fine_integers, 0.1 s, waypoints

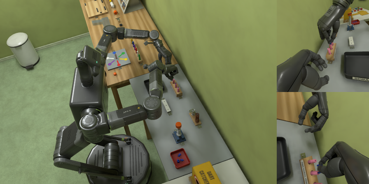R 494 232 102, 26 -11 -96, 57 82 6, 0, tips 14 37 125, 17 51 125, 7 43 72, -10 41 64, -21 39 58. L 452 368 77, -11 -41 -91, -72 66 -22, 20, tips 15 -30 124, 24 -65 126, 6 -64 125, -10 -40 66, -21 -39 60. Base. Camera 416 -1013 1466, -8 64 -76, 99 -3 -14
49377,23154,10205,8660,27207,-407,0,1430,3661,12508,1670,5070,12538,661,4320,7181,-977,4054,6382,-2094,3946,5779,45177,36794,7739,10794,-26222,5035,1974,1470,-2975,12394,2358,-6471,12561,593,-6427,12516,-965,-4031,6610,-2100,-3872,5988,0,0,0

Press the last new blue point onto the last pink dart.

50294,24627,9023,8769,27167,-344,0,1629,4161,12408,1673,4884,12474,660,4320,7128,-984,4065,6417,-2062,3945,5774,45180,36757,7768,10794,-26223,5038,2016,1425,-2955,12398,2356,-6440,12468,590,-6422,12518,-968,-4036,6608,-2074,-3866,5993,-8,5,-1
